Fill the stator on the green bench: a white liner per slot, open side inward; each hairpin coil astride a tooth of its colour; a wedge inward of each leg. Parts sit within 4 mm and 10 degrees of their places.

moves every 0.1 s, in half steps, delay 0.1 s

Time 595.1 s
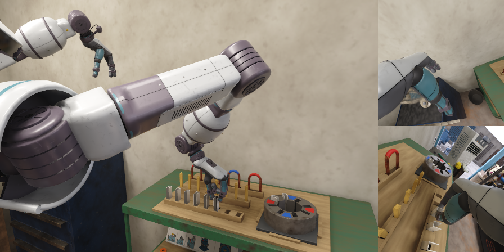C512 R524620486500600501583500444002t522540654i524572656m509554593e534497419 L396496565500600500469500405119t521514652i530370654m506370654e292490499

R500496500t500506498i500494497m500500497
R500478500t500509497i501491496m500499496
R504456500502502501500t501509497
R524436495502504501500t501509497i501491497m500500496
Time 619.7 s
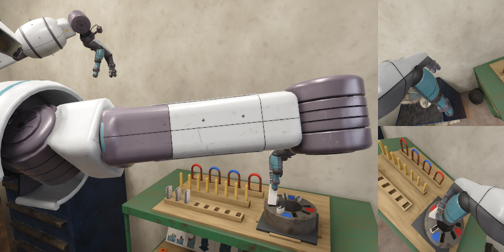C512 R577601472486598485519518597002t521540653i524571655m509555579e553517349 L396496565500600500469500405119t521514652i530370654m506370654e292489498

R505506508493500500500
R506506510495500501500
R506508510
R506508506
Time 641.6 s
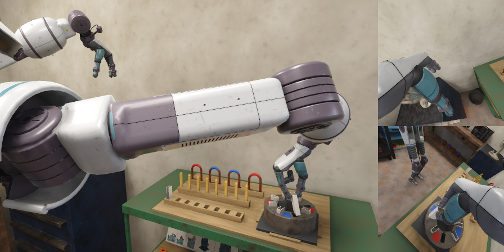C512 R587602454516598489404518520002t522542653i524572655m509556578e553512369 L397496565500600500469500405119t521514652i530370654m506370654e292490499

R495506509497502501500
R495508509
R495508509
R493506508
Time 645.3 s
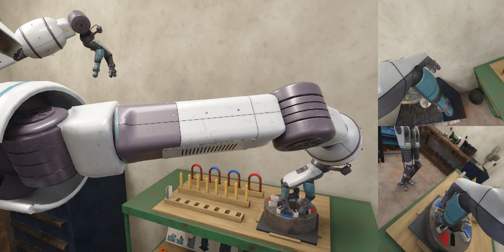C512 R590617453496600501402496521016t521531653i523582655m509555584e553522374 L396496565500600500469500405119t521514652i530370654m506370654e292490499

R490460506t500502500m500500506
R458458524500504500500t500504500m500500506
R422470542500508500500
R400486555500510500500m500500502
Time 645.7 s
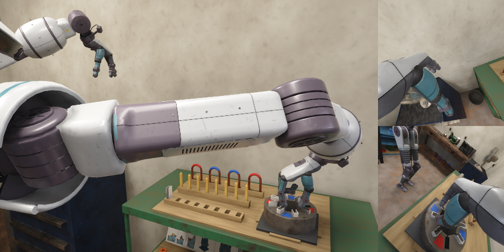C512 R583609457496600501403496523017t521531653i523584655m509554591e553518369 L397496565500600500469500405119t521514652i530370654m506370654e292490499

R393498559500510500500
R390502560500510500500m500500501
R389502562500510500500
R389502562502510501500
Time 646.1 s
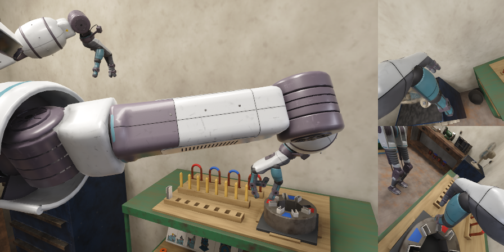C512 R560608469498600500405498531017t521532653i523584655m509554592e553515369 L396496565500600500469500405119t521514652i530370654m506370654e292490499

R389502562502512501500
R390502560503512499500
R387502561503510499500
R389504562502510501500
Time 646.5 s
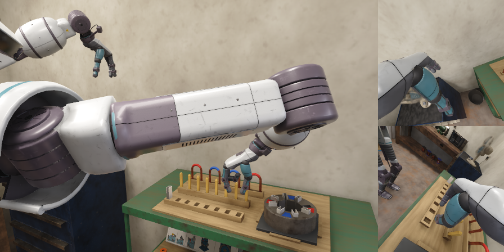C512 R536609482499600500408499538017t521532653i523584655m509554593e552512376 L396496565500600500469500405119t521514652i530370654m506370654e292490499

R389504562502512501500
R389504562502512501500
R389502562502510501500
R387502561503510499500
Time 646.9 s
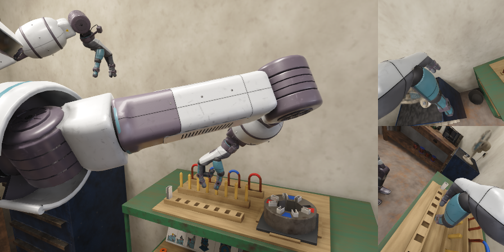C512 R512609495499600500411499546017t521532653i523584655m509554593e549507389 L397496565500600500469500405119t521514652i530370654m506370654e292490499

R387502561503510499500e471468576
R389504562502510501500e464466583
R391504561502510501500
R404508552502510501500
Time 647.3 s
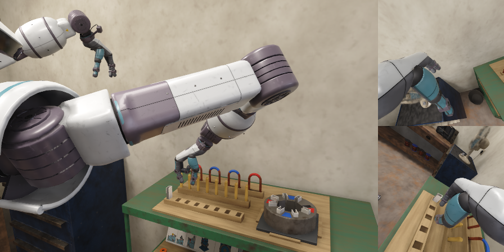C512 R486610510500600500415500553017t521532653i523584655m509554593e541500408 L396496565500600500469500405119t521514652i530370654m506370654e292490499

R423510543503508499500
R455518525e484506535
R484524507502502501500e503528511
R500516500
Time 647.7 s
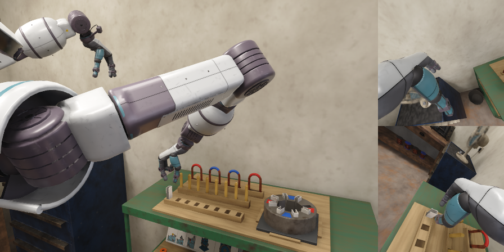C512 R475612516500600500417500556017t521532653i523584655m509554593e537500416 L396496566500600500469500405119t521514652i530370654m506370654e292489498

hold
hold
R497500501
hold
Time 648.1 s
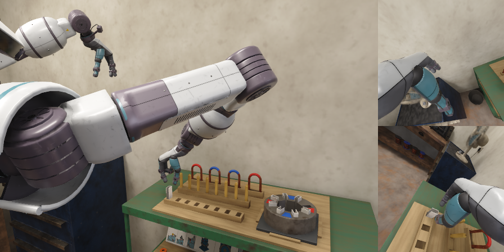C512 R475614516500600501417499556017t521532653i523584655m509554593e537501416 L397495565500600500469500405119t521514652i530370654m506370654e292490499

hold
R496518495t500501500i500497500
R493534489t500505500i501494500
R494534490i501493500
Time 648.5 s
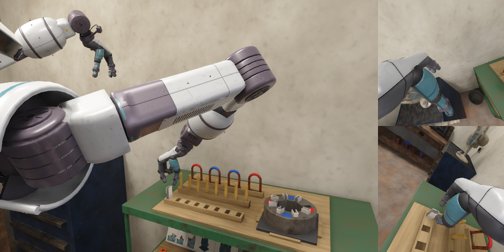C512 R474616515500600501417499556016t521532653i523583655m509554593e537503417 L396496565500600500469500405119t521514652i530370654m506370654e292490499

R498524499t500504500i501493500
R500514500t500504500i501494500
Rt500504500i501494500
Rt500504500i501494500
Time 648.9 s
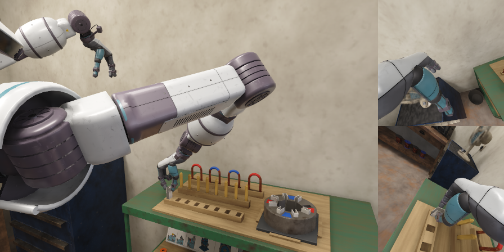C512 R474621514500600501417499556005t522539653i524574655m509554593e537505418 L396496565500600500469500405119t521514652i530370654m506370654e292490499

Rt500504500i501494500
R500498500t500502500i500497499
R500494500t500505498i500494497m500500498
R500476500t501509497i501491496m500499496
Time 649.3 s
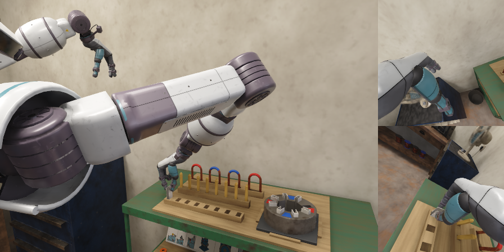C512 R474620514500600501417499556003t522539654i524571656m509554593e537504417 L396496565500600500469500405119t521514652i530370654m506370654e292490499

R505454499500502500500t501510497
R526438492499508502500m500500496
R555438482496514502500m500500496e516466446
R588456469496522502500m500500496e523474430
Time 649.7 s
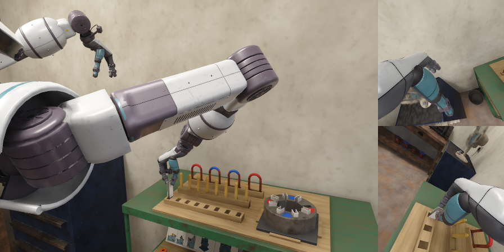C512 R477610513499600500420499560002t522540653i524570655m509554588e539498410 L396496566500600500469500405119t521514652i530370654m506370654e292490499

R613474463496528502500m500500496e529486417
R623488457493530503500
R625482462495530501500m500500496
R622488459495530501500
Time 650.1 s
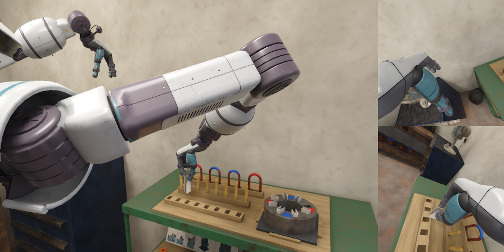C512 R501604505496600498433499575002t522540653i524570655m509554583e546497391 L397495565500600500469500405119t521514652i530370654m506370654e292489498

R621486460495532501500m500501497e516498426
R621482460493532500500e509494433 Le499494497
R621482460493530500500e506494439
R623490457491530499500m500501498
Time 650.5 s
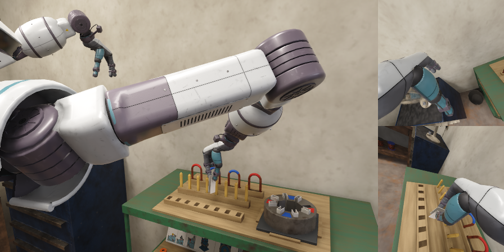C512 R528601496494600495453501588002t522540653i524570655m509555580e549498375 L396495565500600500469500405119t521514652i530370654m506370654e292489498

R625484462494530499500
R625480462494530499500
R624484460491530499500e501498468
R624486460491530499500e500498477
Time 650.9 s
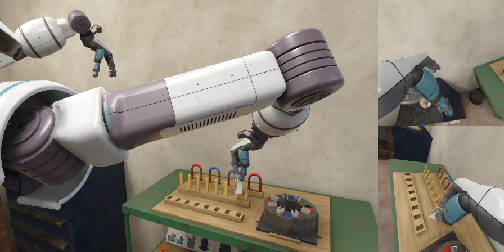C512 R558597486490599491476506597003t522540653i524570655m509556578e550499365 L397496565500600500469500405119t521514652i530370654m506370654e292489498

R623488461492530498500e500498481
R623492461492530498500e500500488
R623494461490532497500e498496499
R624498460490532497500e500498512
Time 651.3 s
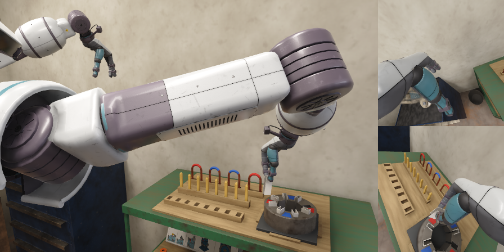C512 R581595478488599489496511599003t522540653i524570655m509556578e550500362 L396495565500600500469500405119t521514652i530370654m506370654e292489498

R620500462490528497500e500502519
R605506469493524496500e501504522
R580520475495520497500e502508524
R546528485495512497500
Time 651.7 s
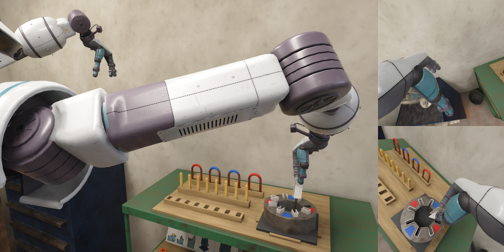C512 R605597470486598486516516597003t521540653i524570655m509556578e551502366 L396495565500600500469500405119t521514652i530370654m506370654e292489498

R515526498
R501516503
hold
R499498502
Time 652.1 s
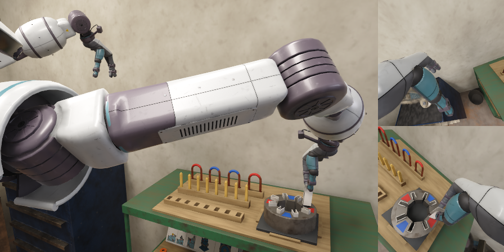C512 R608601469486598485520518596003t521540653i524570655m509556578e551503367 L397496565500600500469500405119t521514652i530370654m506370654e292489498

hold
hold
hold
hold
R502504504
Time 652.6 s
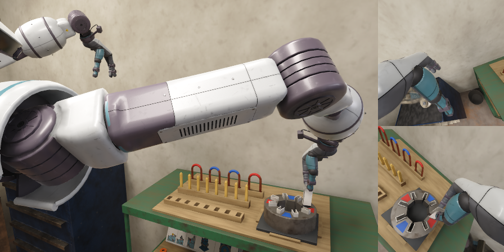C512 R608601469487598485520518596003t521540653i524570655m509556578e551503367 L397496565500600500469500405119t521514652i530370654m506370654e292489498

R503506507497500501500
R505508508496500500500
R504508509496498500500
R505510508
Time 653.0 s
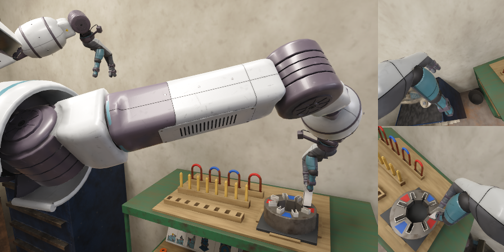C512 R609603470487598483520520596003t521540653i524570655m509556578e551504372 L396496565500600500469500405119t521514652i530370654m506370654e292489498

R506508506
R507506504
R507504504
R501504498505500496500
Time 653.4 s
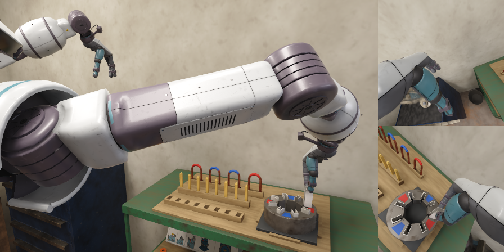C512 R611604472487597482519521596002t522540653i524571655m509556578e551505374 L396496565500600500469500405119t521514652i530370654m506370654e292489498

R495504492509502493500
R491502488511502493500
R490502489511500493500
hold
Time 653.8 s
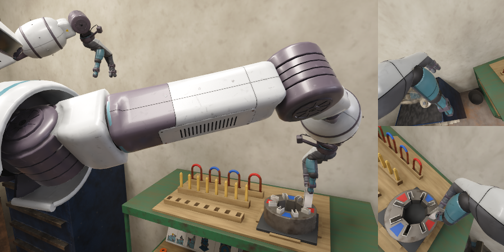C512 R609605470491599488521514597002t522540653i524571655m509556578e551505365 L396496565500600500469500405119t521514652i530370654m506370654e292489498

hold
hold
hold
R494508490510500492500
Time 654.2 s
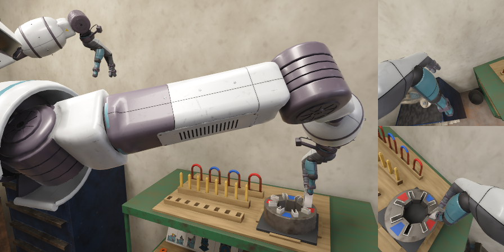C512 R609605470492599489520512597002t522540653i524571655m509556578e552505365 L396496565500600500469500405119t521514652i530370654m506370654e292489498

R488516481520500486500
R487528483518500490500
R493536491510500494500
R500540500
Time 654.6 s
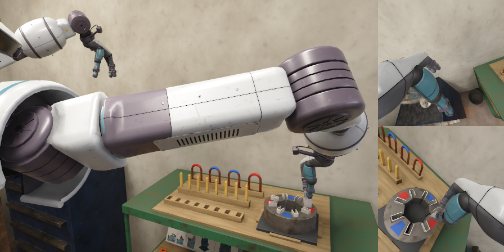C512 R607609468499600500521500598002t521540653i524570655m509556578e552510354 L396495565500600500469500405119t521514652i530370654m506370654e292489498

R500540504
R500526504
R499512502
hold
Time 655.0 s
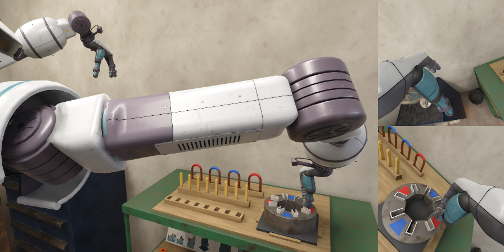C512 R607616468500600500521500598003t521539653i524570654m509556578e553512355 L397496566500600500469500405119t521514652i530370654m506370654e292489498

R500500500
hold
hold
hold
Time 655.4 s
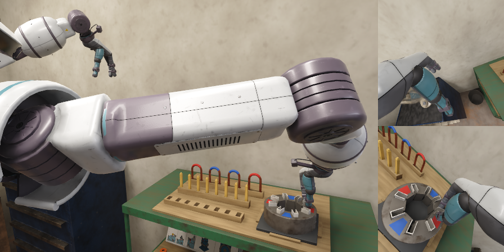C512 R607616468500600500521500598003t521539653i524570654m509556578e553512355 L396496565500600500469500405119t521514652i530370654m506370654e292489498

Re500514496
Re500524484
Re501530482
Rt502511497i501493498e502530485
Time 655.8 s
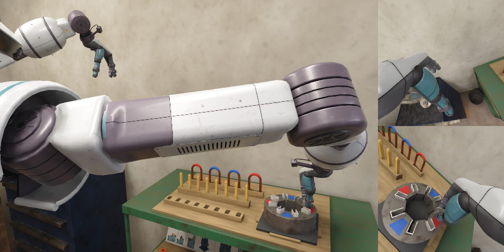C512 R607616468500600500521500598003t521540653i524570654m509556578e553516353 L396496565500600500469500405119t521514652i530370654m506370654e292489498

Re501528487
Re502526489
Re501522491
Re501522494
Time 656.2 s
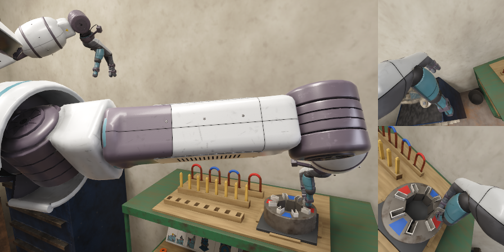C512 R607616468500600500521500598003t522540653i524570655m509556578e553522350 L396495565500600500469500405119t521514652i530370654m506370654e292489498

Re499518490
Re500520493
Re500520493
hold
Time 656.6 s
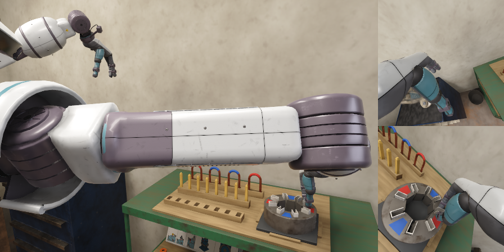C512 R607616468500600500521500598003t522540653i524570655m509556578e553526348 L396496565500600500469500405119t521514652i530370654m506370654e292489498

Re499512497
hold
hold
hold
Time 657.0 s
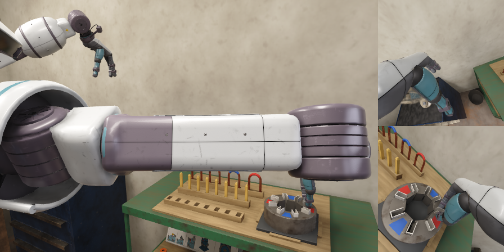C512 R607616468500600500521500598003t522540653i524570655m509556578e553527348 L397495565500600500469500405119t521514652i530370654m506370654e292489498

hold
hold
R499502502t501505499i501496499
Rt500501500i500500501
Rt500499500i500501500
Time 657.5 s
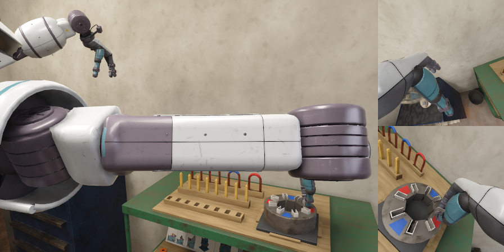C512 R607616468500600500521500598003t521539653i524570655m509556578e553527348 L396496565500600500469500405119t521514652i530370654m506370654e292489498

hold
R502502501t501500499i500501499
Rt500499500i499502500
Rt500496500i499506500m500500501
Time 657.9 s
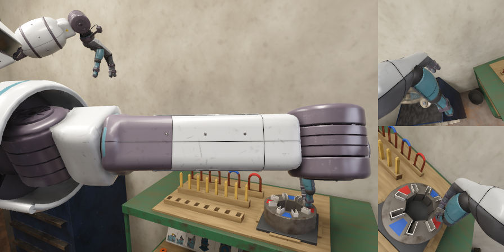C512 R607617468500600500521500598006t522537653i524571655m509556578e553527348 L396496565500600500469500405119t521514652i530370654m506370654e292489498

Rt500493500i499510500m500500502
Rm500499509
R500494500t500498500m500499506
R499474502t500502500m500499509e500490496
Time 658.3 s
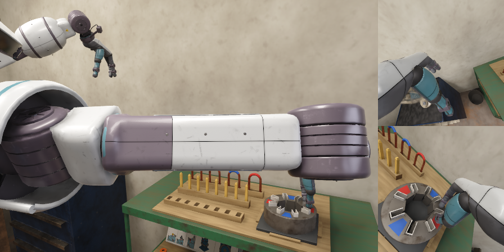C512 R607617468500600500521500598016t521531653i523581655m509555584e553527348 L396496565500600500469500405119t521514652i530370654m506370654e292489498

R494456510500502500500t500503500m500500507e499480495
R474452543500510500500t500503500m500500506
R452460576500518500500
R439472599500524500500m500500502
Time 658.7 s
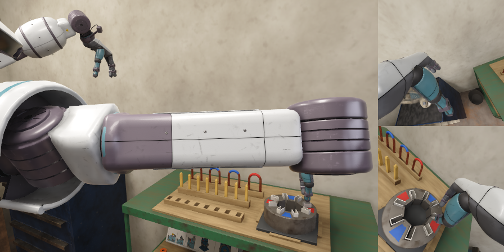C512 R602607476499600501528499596014t522534653i523582655m509554592e553522351 L397495565500600500469500405119t521514652i530370654m506370654e292489498

R435480610500526500500
R434486612501526498500
R435486610501526498500
R433484609501524498500e484456605
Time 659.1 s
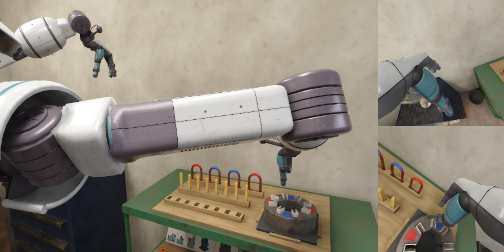C512 R590604497500600501544499590013t522534653i523582655m509554593e552511371 L396496566500600500469500405119t521514652i530370654m506370654e292489498

R435484606503524499500
R444490595502524501500
R454496577500520500500
R472510546501510498500
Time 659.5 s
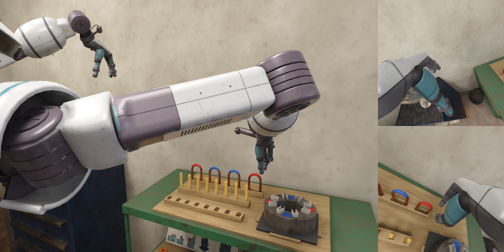C512 R576601521499600501560499580013t522534653i523582655m509554593e547504392 L396496565500600500469500405119t521514652i530370654m506370654e292489498

R491522515
R500514500
R501504498
R501500498
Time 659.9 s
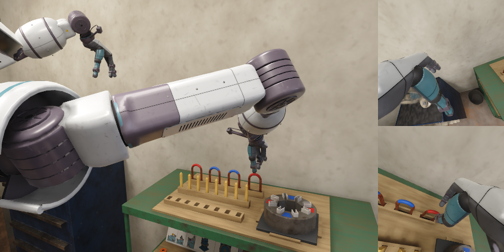C512 R574604523500600502561499579013t522534653i523582655m509554593e547505395 L397496565500600500469500405119t521514652i530370654m506370654e292489498

hold
hold
hold
R496520502499502502500t500501500i500499500
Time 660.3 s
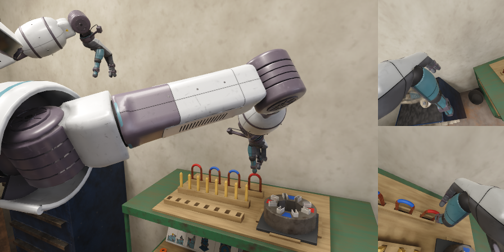C512 R574604523500600502561499579013t522534653i523582655m509554593e547505395 L396496565500600500469500405119t521514652i530370654m506370654e292489498

R492538505t500504500i500496500
R494542506
R497528505t499504500i500496500
R499514502t500504500i501496500
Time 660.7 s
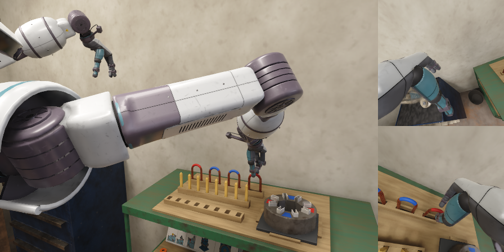C512 R573611524499600501562499579008t522538653i523578655m509554593e546507399 L397496565500600500469500405119t521514652i530370654m506370654e292489498

Rt500504500i501496500
Rt500504500i500496500
R498500499t500504500i500496500
Rt500504500i500496500
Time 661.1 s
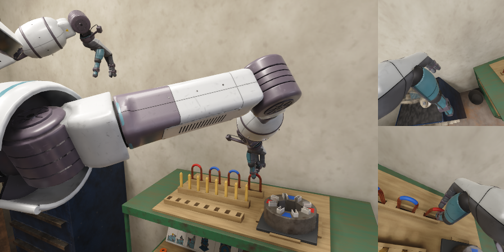C512 R573612524499600501562499579001t522542653i524574655m509554593e546507399 L396495565500600500469500405119t521514652i530370654m506370654e292489498

Rt500504500i501495500
Rt500504500i501495500
R500494500t500502499i500498499m500500499
R500476500t501505498i501495498m500500496
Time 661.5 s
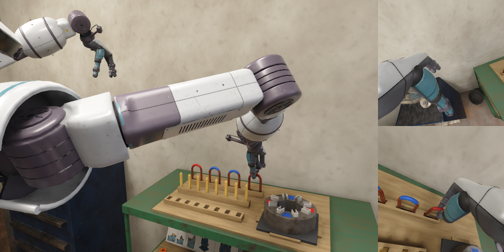C512 R573612524499600501562499579000t521545654i525570656m509554593e546507399 L397496565500600500469500405119t521514652i530370654m506370654e292489498

R501456498
R502436497499502502500t501506498i501494498m500500496
R503426490499506502500m500500496
R510430480500514500500t500505499m500500496e505480468
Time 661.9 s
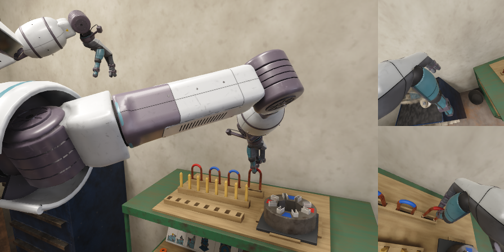C512 R573601523499600501563500578000t522546653i525570655m509554589e546502395 L397496565500600500469500405119t521514652i530370654m506370654e292489498

R519446465500526500500m500500496
R529460443500540500500
R541464424498554499500m500500496
R546468411497564501500
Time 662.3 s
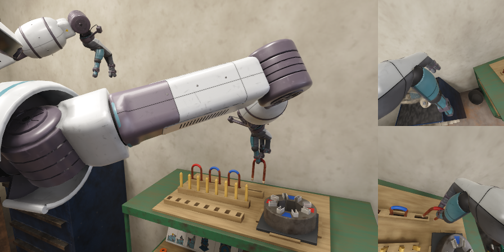C512 R578590514499600502579500561000t521546653i525569655m509554584e548499385 L396496565500600500469500405119t521514652i530370654m506370654e292489498

R549474401497570501500
R551482398497574498500
R552486396497574498500
R551486398496574500500
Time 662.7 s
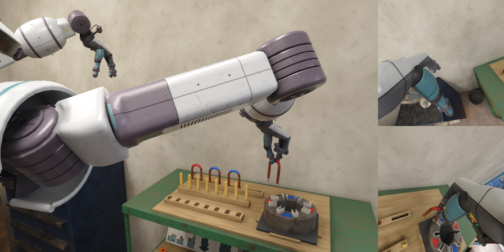C512 R590585490499600502600500506000t521546653i525569654m509554581e549498376 L396496565500600500469500405119t521514652i530370654m506370654e292489498

R552490401496572500500
R549496406496568500500
R546506411496564500500e504512493
R536510428497552498500
